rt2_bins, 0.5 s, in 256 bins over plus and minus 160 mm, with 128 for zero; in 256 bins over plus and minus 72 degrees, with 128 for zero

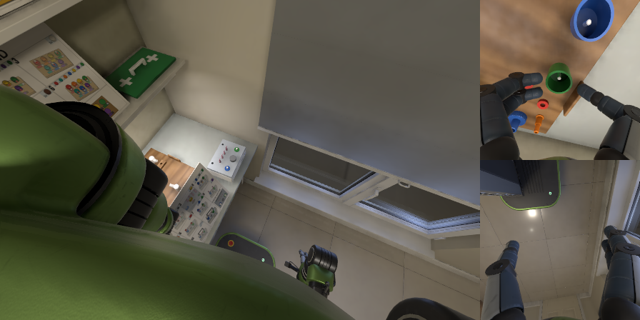R 152 -219 119, 11 0 -99, 99 0 11, 126, tips 0 -75 146, 12 74 147, -12 74 147. L -23 596 63, 0 0 -100, -95 -33 0, 47, tips 0 33 129, 12 -32 131, -12 -32 131. Base. Head 25 62. Camera 88 29 1040, 43 20 -88, 42 -91 0

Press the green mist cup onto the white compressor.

0 128 128 128 128 128 128 0 128 128 128 128 128 128 128 128 128 128 128 116 128 128 128 159 128 128 128 128 128 128 128 128 128 128 128 128 128 128
